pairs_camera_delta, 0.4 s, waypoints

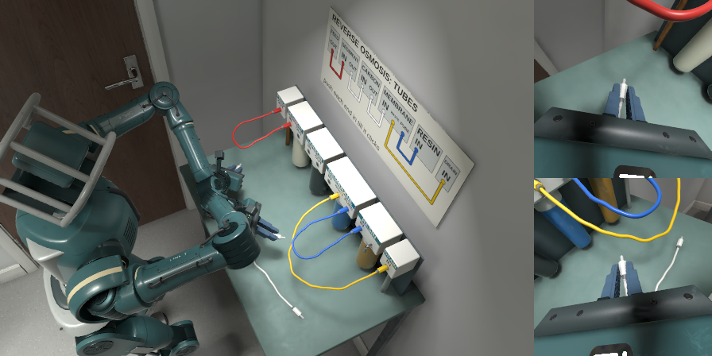R 18 163 1371, 78 48 40, -20 80 -57, 12. L -103 -28 1578, 32 -29 90, 92 32 -23, 12. Base. Camera 1339, 0 -58 -82

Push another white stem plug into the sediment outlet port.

R: position x=+56 y=-97 z=-22 rotation rx=+0.3 ry=-14.0 rz=-20.0 grip=-12 | L: position x=+83 y=-59 z=-87 rotation rx=+0.0 ry=+14.4 rz=+20.9 grip=-12 | base forward=+0 left=+0 turn_left=+0.0
